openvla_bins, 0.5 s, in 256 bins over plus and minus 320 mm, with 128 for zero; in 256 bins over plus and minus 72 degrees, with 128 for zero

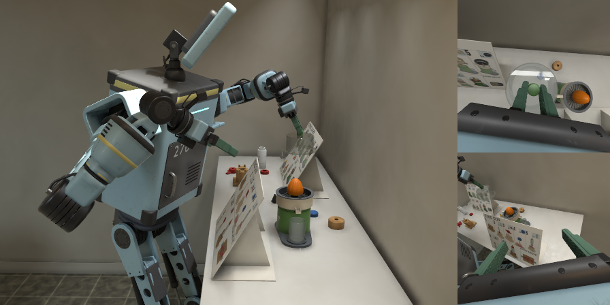R -22 -16 1157, 70 43 57, 53 22 -82, 110. L 283 -89 1767, 44 88 16, -18 26 -95, 22. Base. Camera 714, 1 -96 -26

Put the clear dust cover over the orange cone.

128 128 128 128 128 128 255 116 150 70 129 156 135 0 128 128 128
